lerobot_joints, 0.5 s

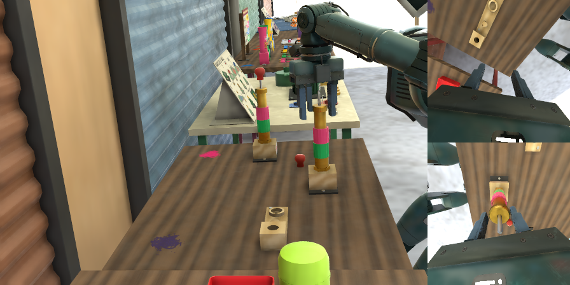R joints 116 22 -96 112 -66 85 -17, 347 -27 969, 0 0 -100, 97 26 0, 48. L joints 135 67 -108 115 -64 104 -21, 356 301 1035, 1 0 -100, -94 -34 -1, 58. Torso joints 290. Base. Camera 362 1486 1339, 19 -94 -29, -98 -17 -10
{"right_j1.pos": 116.4, "right_j2.pos": 21.7, "right_j3.pos": -95.8, "right_j4.pos": 111.5, "right_j5.pos": -65.6, "right_j6.pos": 85.4, "right_j7.pos": -17.3, "right_grip.pos": 44, "left_j1.pos": 135.5, "left_j2.pos": 66.9, "left_j3.pos": -107.9, "left_j4.pos": 115.4, "left_j5.pos": -64.3, "left_j6.pos": 104.2, "left_j7.pos": -21.5, "left_grip.pos": 53, "t1.pos": 289.9, "forward.pos": 0.0, "left.pos": 0.0, "turn_left.pos": 0.0}

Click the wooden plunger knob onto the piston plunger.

{"right_j1.pos": 117.1, "right_j2.pos": 21.4, "right_j3.pos": -97.0, "right_j4.pos": 111.6, "right_j5.pos": -65.4, "right_j6.pos": 84.4, "right_j7.pos": -14.2, "right_grip.pos": 29, "left_j1.pos": 135.3, "left_j2.pos": 67.0, "left_j3.pos": -108.0, "left_j4.pos": 115.6, "left_j5.pos": -64.5, "left_j6.pos": 104.0, "left_j7.pos": -21.4, "left_grip.pos": 53, "t1.pos": 291.6, "forward.pos": -0.1, "left.pos": 0.0, "turn_left.pos": 0.0}
